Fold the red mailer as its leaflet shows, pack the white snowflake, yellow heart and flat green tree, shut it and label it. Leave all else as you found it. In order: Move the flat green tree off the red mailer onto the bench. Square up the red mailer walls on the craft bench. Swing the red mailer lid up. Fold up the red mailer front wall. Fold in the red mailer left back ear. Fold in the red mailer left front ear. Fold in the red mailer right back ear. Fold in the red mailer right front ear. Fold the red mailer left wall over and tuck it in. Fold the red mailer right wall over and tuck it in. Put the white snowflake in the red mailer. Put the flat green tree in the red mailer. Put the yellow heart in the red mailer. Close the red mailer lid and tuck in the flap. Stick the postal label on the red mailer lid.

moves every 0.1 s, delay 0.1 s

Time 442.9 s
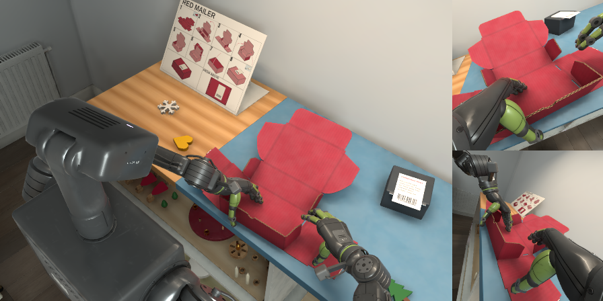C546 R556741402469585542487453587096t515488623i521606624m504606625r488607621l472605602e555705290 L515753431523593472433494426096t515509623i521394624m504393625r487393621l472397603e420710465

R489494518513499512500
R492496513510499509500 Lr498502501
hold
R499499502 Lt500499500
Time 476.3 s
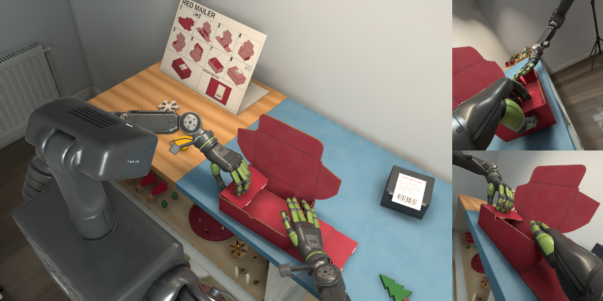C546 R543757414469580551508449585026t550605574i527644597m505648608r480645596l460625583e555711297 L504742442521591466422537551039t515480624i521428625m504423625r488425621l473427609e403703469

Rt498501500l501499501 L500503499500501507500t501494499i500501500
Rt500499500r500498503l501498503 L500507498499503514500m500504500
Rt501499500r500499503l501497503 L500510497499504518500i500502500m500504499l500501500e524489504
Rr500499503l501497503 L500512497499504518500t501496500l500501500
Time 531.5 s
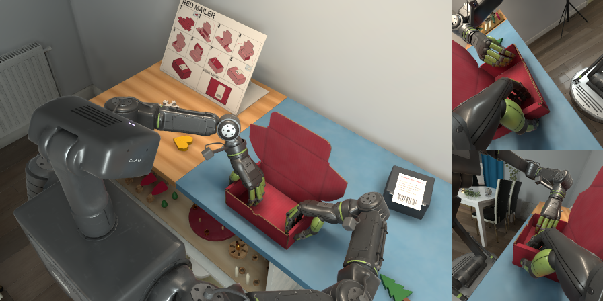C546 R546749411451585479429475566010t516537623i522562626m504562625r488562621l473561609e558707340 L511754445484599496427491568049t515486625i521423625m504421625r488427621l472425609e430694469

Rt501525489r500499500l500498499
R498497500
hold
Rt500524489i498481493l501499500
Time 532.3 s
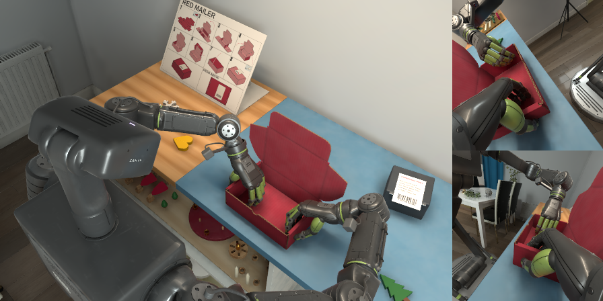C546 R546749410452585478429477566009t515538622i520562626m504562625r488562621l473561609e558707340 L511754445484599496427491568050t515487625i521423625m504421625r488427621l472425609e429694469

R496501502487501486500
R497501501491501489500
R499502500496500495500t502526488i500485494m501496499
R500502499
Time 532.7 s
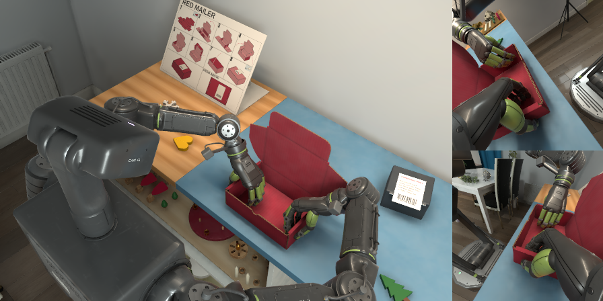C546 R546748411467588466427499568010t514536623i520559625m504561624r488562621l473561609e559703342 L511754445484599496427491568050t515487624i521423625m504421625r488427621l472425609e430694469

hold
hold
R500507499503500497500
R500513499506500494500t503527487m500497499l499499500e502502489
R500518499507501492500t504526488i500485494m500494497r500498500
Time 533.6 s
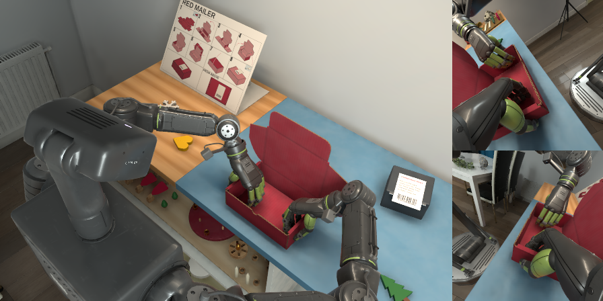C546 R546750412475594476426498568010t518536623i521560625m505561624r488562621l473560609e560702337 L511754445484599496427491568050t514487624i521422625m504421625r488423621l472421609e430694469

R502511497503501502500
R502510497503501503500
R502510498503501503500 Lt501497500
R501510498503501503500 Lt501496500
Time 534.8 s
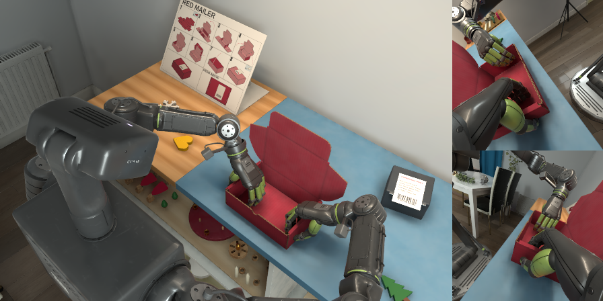C546 R547750411461591489428477566008t519539622i521562625m505562624r488562621l473561609e560707333 L511754445484599496427491568049t515486624i521422625m504422625r488421621l472419609e430694469

R500506499501501500500
hold
Lm500499501
hold
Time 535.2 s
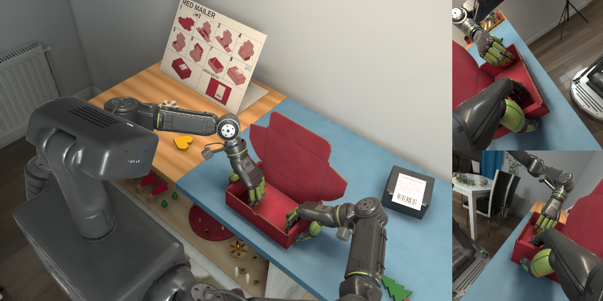C546 R547750411459591491429475566007t519540621i521562625m505562624r487561621l472561609e559707333 L511754445484599496427491568049t515486624i521422625m504421625r488421621l472419609e430694469

hold
R498507500496501495500 Lt500495500
R497509501492501490500
R497511501490501489500
R497513501490501489500 Lt500494499
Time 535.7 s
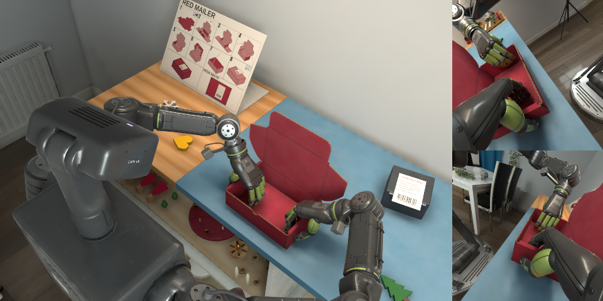C546 R547750411467593484427486567007t519539622i521561625m505562624r487561621l473561609e560706334 L511754445484599496427491568049t515486625i521422625m504421626r488421621l472419609e430694469

R497515500491501490500
R498515499493501493500e501496506
R500512498498501498500 Lt501495500
R501510497502501503500
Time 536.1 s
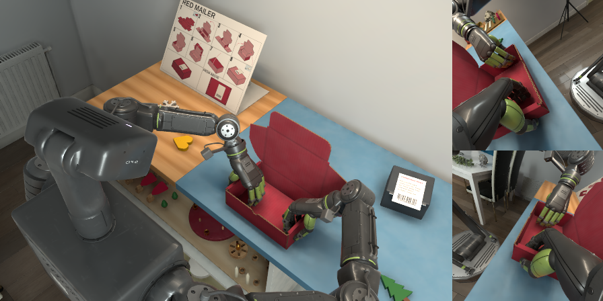C546 R546750411477594475427500568008t519537622i521560624m505561623r488561621l473560609e561702337 L511754445484599496427491568049t515485624i521422625m504421626r488421621l472419609e430694469

R501509497505500505500
R501509497506500506500
R501508497506501506500 Lm499499500
R501508497505501506500
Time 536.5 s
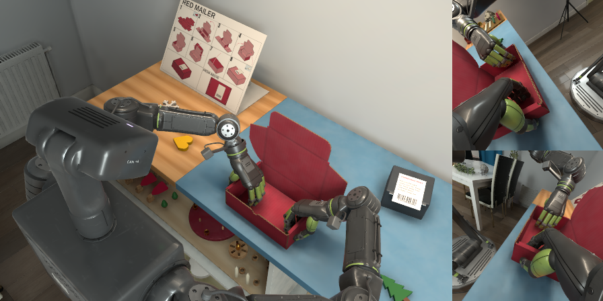C546 R547750411469593483427488567007t519538622i521560625m505561624r488561621l473560609e561704335 L511754445484599496427491568049t515486625i521422625m504421625r488421621l472419609e430694469

R500508498506501507500
R499507498506500506500 Lt501494499
R499507499503500503500 Lm500499500
R498506500501501501500
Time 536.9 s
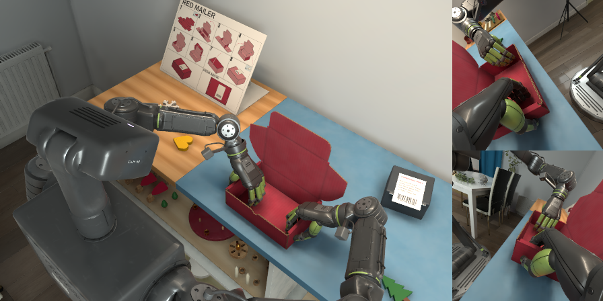C546 R547751411461591490429476566004t519542621i521561625m505560624r488560621l473560609e560707333 L511754445484599496427491568049t515486624i521422625m504421625r488421621l472419609e430694469

Rt499519492i499483494m500494498r500498500l500498500
hold
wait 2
R497507501493500500500r500497499l501498499
R497507502486499500500
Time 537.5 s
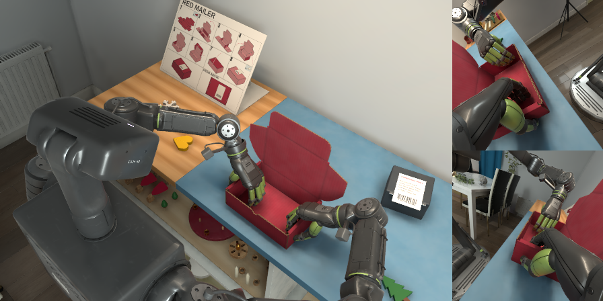C546 R547751411460591491429475566004t519541621i520560625m504560624r487559621l472560609e560707332 L511754445484599496427491568049t515486624i521422625m504421625r488421621l472419609e430694469

R497508502484499499500 Lt500493500m501499501
R497508502484499499500t499520491
R497509502484499500500t500521490i500485494m500496499l499500500
R497510502484499500500
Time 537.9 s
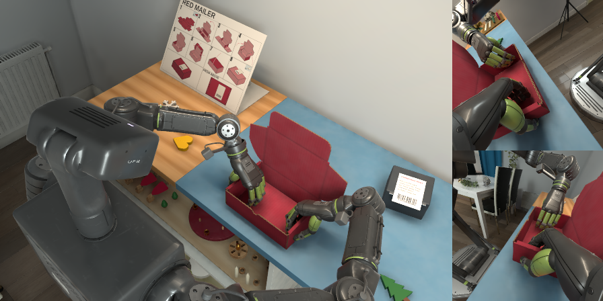C546 R547751411460587471428489568004t519540622i520559625m504559623r487558621l473559608e559704342 L511754445484599496427491568049t515485624i521422625m504421625r488421621l472419609e430694469

R497509500489500499500
R497509499
hold
Lm500499500
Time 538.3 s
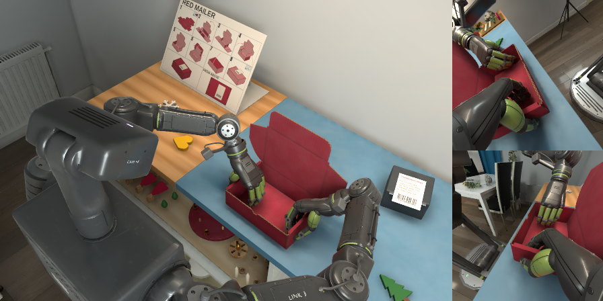C546 R547751411462583460427499568005t519539622i520558625m504559623r487559621l472559609e557702348 L511754445484599496427491568049t515485625i521422625m504421626r488421621l472419609e430694469

Rt500518493i500490496m500497499r500499500
Rt500506498i500496499m500499500 Lm499499500
Rt500499500i500501500m500501500r500501500l500501500
Rt500497500i499503500m500503500r500503500l500504500 Lt500493499
Ri500503500m500503500r500504500
Rr500503500
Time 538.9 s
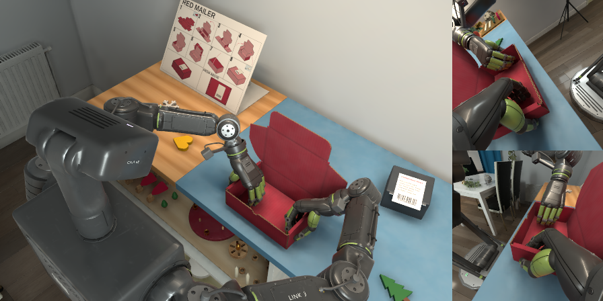C546 R547751411462584461427499568009t520536623i521559625m504560624r487560621l472560609e557703348 L511754445484599496427491568049t515485625i521422625m504421625r488421621l472419609e430694469

Rm500501500
R497509497t499500500i500501500m500499500 Lt501493499
R497511497m500499500
R497513497
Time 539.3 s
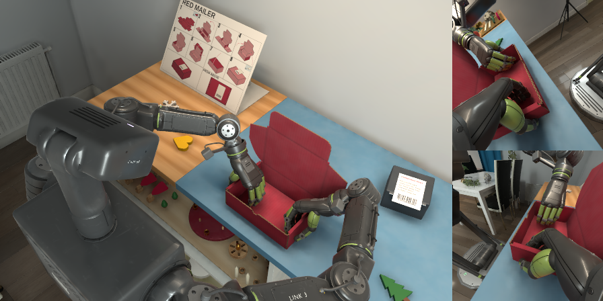C546 R547751412463585461427499568012t519535623i521562625m504562624r487563621l472563609e557703348 L511754445484599496427491568049t515485624i521422625m504421625r488421621l472419609e430694469

R497514497
Rt499500499
Lm501500500
hold
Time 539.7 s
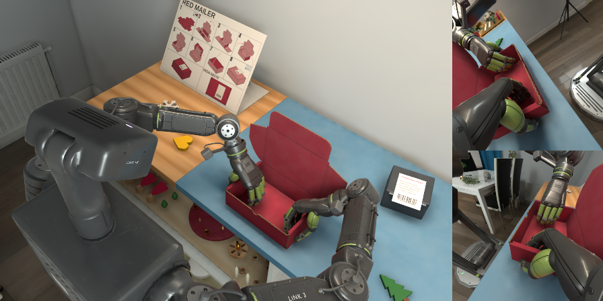C546 R547752412465586463427499568013t519534623i521562625m504561624r487563621l472563609e557703348 L511754445484599496427491568049t515485624i521422625m504421625r488421621l472419609e430694469

R497512495t500501500
Rt499493500i500507500m500507500r500508500l500510500
R497513495t498476502i500520501m500521502r500520501l501520501 L500501499
R497513495494501505500t497472502i500522501r500519501l500524501 L501503499
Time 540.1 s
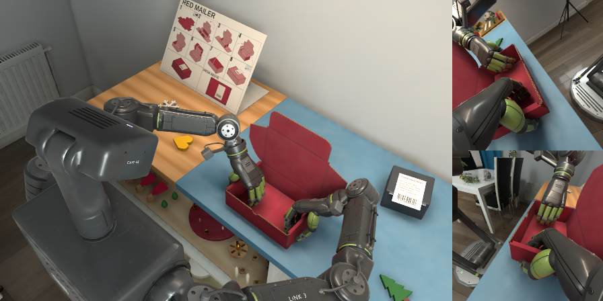C546 R547752412465586463426499568015t518533622i521563625m504562624r487564621l472564609e557703347 L511754445484599496427491568049t515485624i521422625m504421625r488421621l472419609e430694469

R496505493496501503500t498480501i500517500m500516501r501513501
R495493492499502500500t499492500m500509500r500507500l501506499
R496475492503505499500r500505500l501502499e511491475 Lm499499501
R499458493508508498500e514485469 Lt499493500
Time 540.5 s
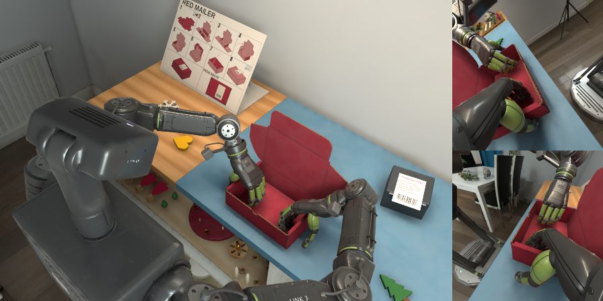C546 R546752411467588464427500568062t515507624i521586625m504584625r488583622l471588610e559703344 L511754445484599496427491568049t516486624i521422625m505421624r488421621l472419609e430694469

R505453493510510500500e511486467
R511456491511512502500 Lm499499501
R520465486511512506500 Lm499499501
R527475481511511509500 Lt499493499
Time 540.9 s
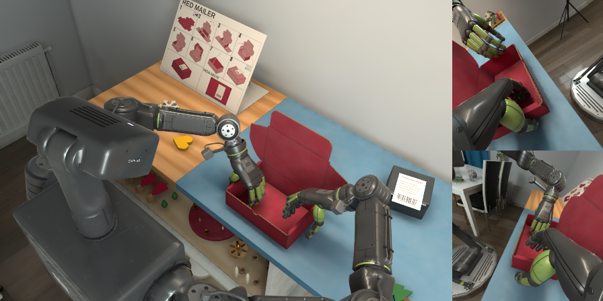C546 R549733409465592483438491578064t515507624i521586625m504586625r487587622l472589609e564697328 L511754445484599496427491568049t516485624i521422625m504422625r488421621l472419609e430694469

R530479480510511510500
R531479480510511511500
R529479481511510511500 Lt499492500m499498502
R527479485511511510500
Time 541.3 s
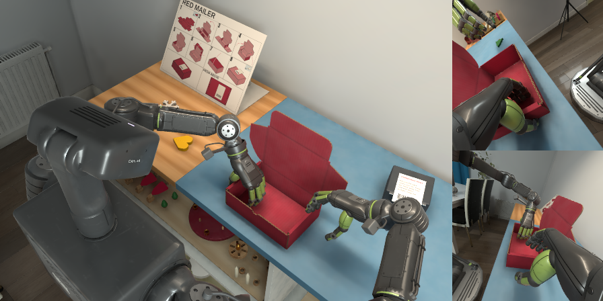C546 R561722402451587505455470584064t515507624i521586625m504586625r487587622l472589609e564697315 L511754445484599496427491568049t516486624i521422625m504422625r488421621l472419609e430694469

R523478494511511509500e498499486 Lt498492500
R518478503512511508500 L499503499
R513478511512511506500
R510478518512511506500 Lt499491499m500497501
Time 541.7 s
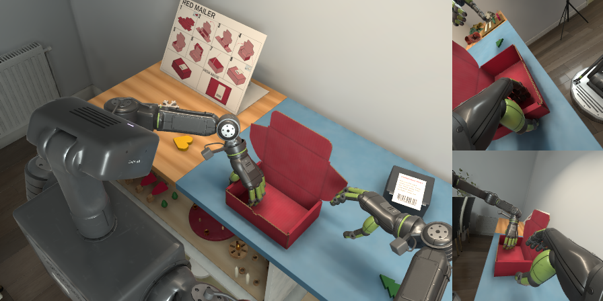C546 R572713399442576529475449582064t515507624i521586625m504586625r487587622l472589609e563697308 L511754445484599496427491568049t515486625i521422625m504422626r488421621l472419609e429694469

R509477525513511506500
R508479532513510506500
R507485540510508505500 Lm500497501
R503491547507505503500e500504538
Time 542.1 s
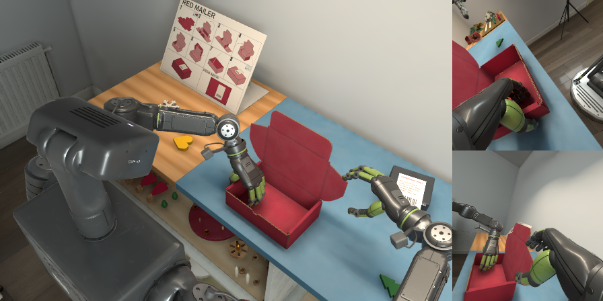C546 R576703411442563552493433574064t515507624i521586625m504586625r487587622l472589609e563701312 L511754445484599496427491568049t515485625i521422625m504422625r488421621l472419609e429694469

R489495547505503502500e499504534 Lm500497501
R475497542e497506525
R465499538e496506520
R464499533501500500500e496505518 Lm500497501
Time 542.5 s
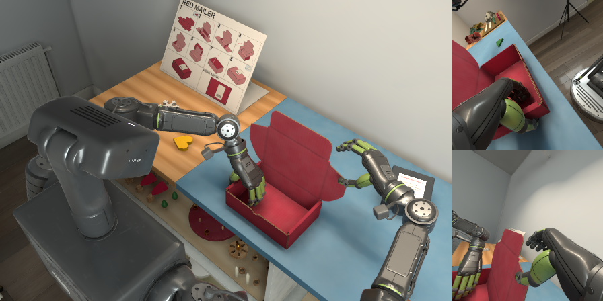C546 R573700431443557559499428569064t515507624i521586625m504586625r487587622l472589609e562703326 L511754445484599496427491568049t515485625i521422625m504421625r488421621l472419609e429694469

R477499519 Lt499492498m500497501
R492499506
R500499499
hold
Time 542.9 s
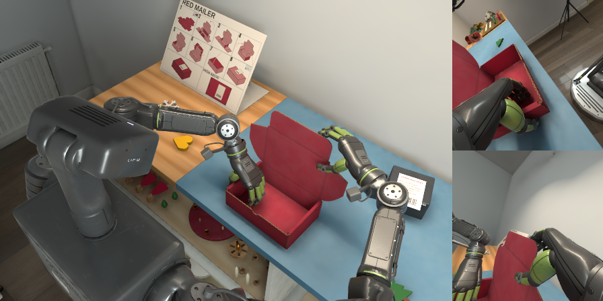C546 R562700441443556560499427568064t515507624i521586625m504586625r487587622l472589609e561704330 L511754445484599496427491568048t515485624i521422625m504421625r488421621l472419609e429694469

Lt498492499
hold
R501499499 Lt498492500
hold
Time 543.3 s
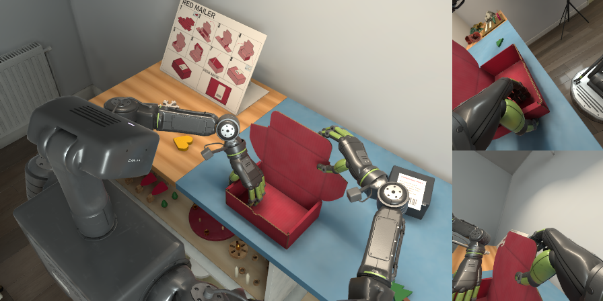C546 R563700441443556560499427568064t515507624i521586625m504586625r487587622l472589609e561704330 L511754445484599496427491568049t515485624i521422625m504421625r488421621l472419609e429694469

hold
hold
R504502506505500495500
R507504511511501490500
R502504506513501488500
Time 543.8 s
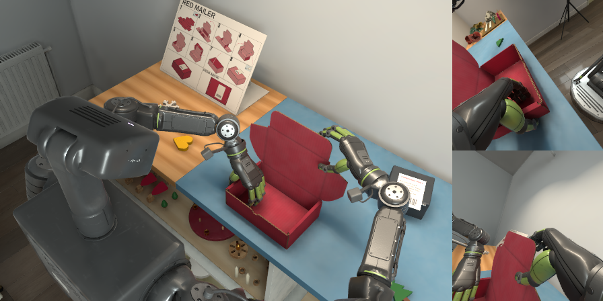C546 R564700442445556562497425566064t515507624i521586625m504586625r487587622l472589609e561705332 L511754445484599496427491568049t515485624i521422625m504421625r488421621l472419609e429694469

R497501498513500487500t499500500 Lm500496502
R494501494514500487500
R494502494514500488500t496500500
R494503495514500487500t494500501i501499501e494512497 Lt499493499
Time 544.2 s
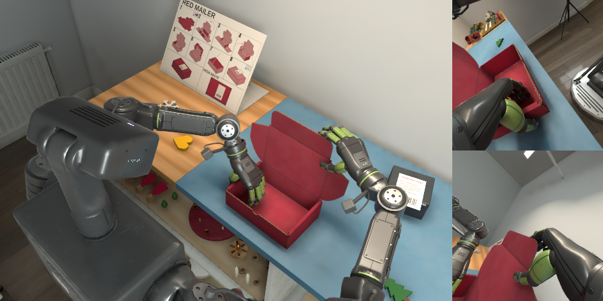C546 R564701443456552573483415550065t519507624i520587625m504586625r487587622l472589609e558710333 L511754445484599496427491568048t515485624i521422625m504421625r488421621l472419609e429694469

R494504495514499487500t492499500
R494506495514499487500t490499500i502498501
R494508495514500487500t489498499i502497500
R494509495514500486500t488498499i502496500 Lm500497501
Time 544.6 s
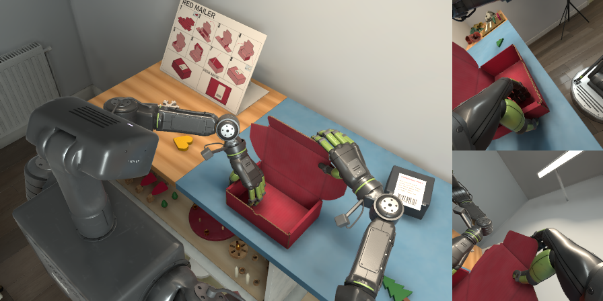C546 R562702441465544582466412533065t520508625i520590626m504586625r487587622l472589609e555716331 L511754445485599496427491568048t515484624i521422625m504421625r488421621l472419609e429694469

R494511495514499486500t489496499i502496500
R494515495514499487500t490494499i502497500
R494520495514500488500 Lt498494499
R495524496509500492500t493491499e491512500
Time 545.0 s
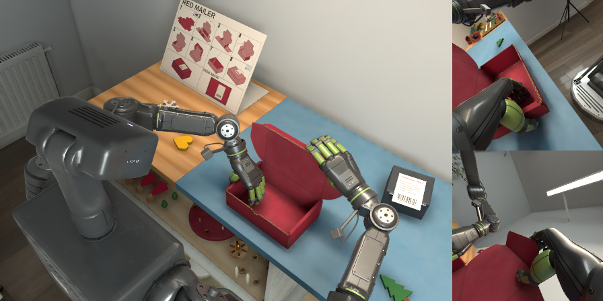C546 R560705439472533590449415516059t514513624i520587625m504586625r487587622l472589609e551722331 L511754445485599496427491568048t515484624i521422625m504421625r488421621l472419609e429694469

R497524497504499496500t494489499
R498516499t495487500i503497500 Lt499495500m501498502
R500504500499500499500t496486500
R506483499496500502500t498487499
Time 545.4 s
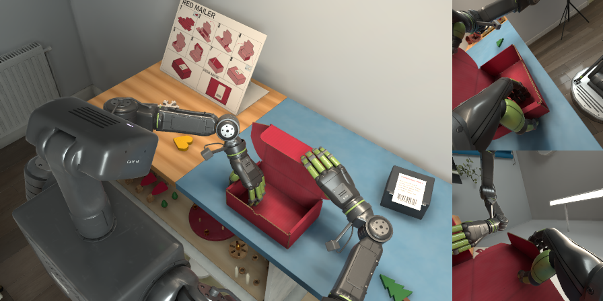C546 R559713437474527593444418508061t511511624i521588625m504586625r487587622l472589609e548726331 L511754445485599496427491568048t515485624i521422625m504421625r488421621l472419609e429694469

R512466495493500505500t499489499
R516468482493501506500t501501500i499496500m500499500r500494500l500494500
R516481470495502506500t503513500i498495500m500497499 Lt498495499m500497501
R515492466493504508500t504522500i498492500m500495499
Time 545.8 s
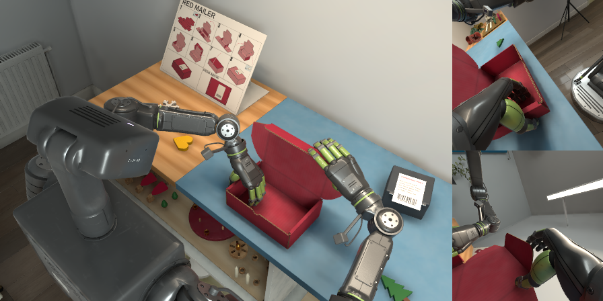C546 R563703434473533591449415516071t512500624i523585625m504586625r487586622l472588609e552721328 L511754445485599496427492568048t516485625i521422625m504421626r488421621l472419609e429694469

R512500468490505511500t503521499i499493500r500505500l500505500
R510503471489505513500t501495500i500505500m500503501l501504501e499499469
R509505476488505513500e497500475 L499503499t497494500
R508506482488505513500i500508500l501501500e497500481
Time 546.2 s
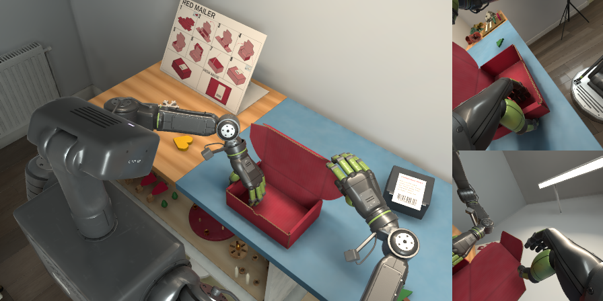C546 R570702420474540588464412530046t515520624i521579625m504583625r487586622l472588609e553720313 L511754445485599496427491568049t515485624i521422625m504421625r488421621l472419609e429694469

R508507487489505513500
R508509491489505513500 Lm500497501
R507510494488505513500
R507510495488505512500 Lt498495499
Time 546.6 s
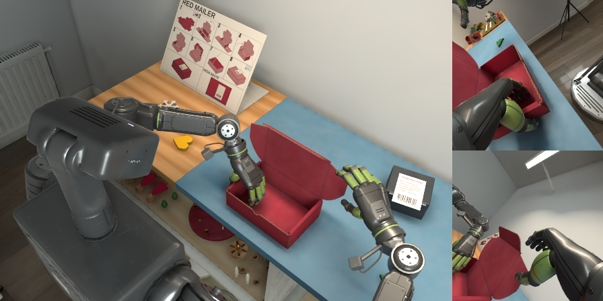C546 R574706413471550582486413548064t515507624i521587625m504587626r487587622l473589609e552719304 L511754445485599496427491568049t515485625i521422625m504421625r488421621l472419609e429694469

R508510495489505512500
R508511495489505513500
R507512496488505513500
R508511497488505512500e506485492
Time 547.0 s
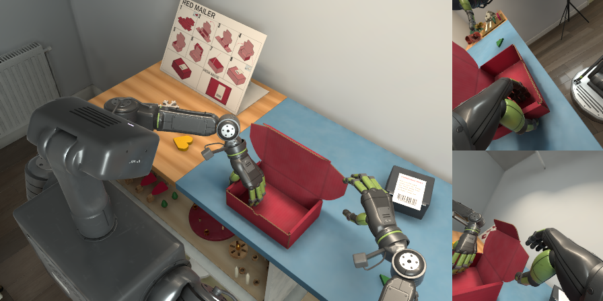C546 R577711411466557575507422563065t515507624i521587625m504587626r487587622l473589609e553715299 L511754445484599496427491568049t515485624i521422625m504421625r488421621l472419609e429694469

R509512498488506512500e507484495
R510511502488506513500
R513510509488505513500
R518508523489505512500
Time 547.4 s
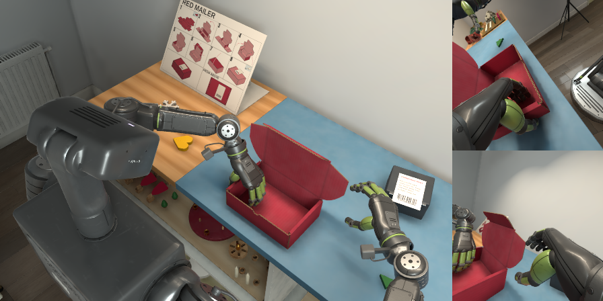C546 R581717410460563567526438574065t515507624i521587625m504587626r487587622l473589609e556708297 L511754445484599496427491568049t515485624i521422625m504421625r488421621l472419609e429694469

R523506537490505511500 Lm501496501
R525505543490505511500
R523504544489505511500
R506503537489505511500e507484542
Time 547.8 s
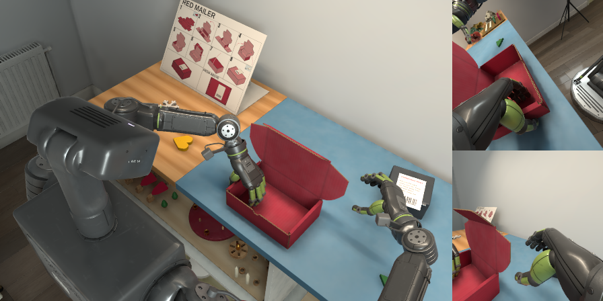C546 R591721424452565559542457580065t515507624i521587625m504587626r487587622l473589609e561706315 L511754445484599496427491568049t515485624i521422625m504421625r488421621l472419609e429694469

R490503528489505511500
R489501514493504507500
R495499504 Lm499496501
Lm499497502
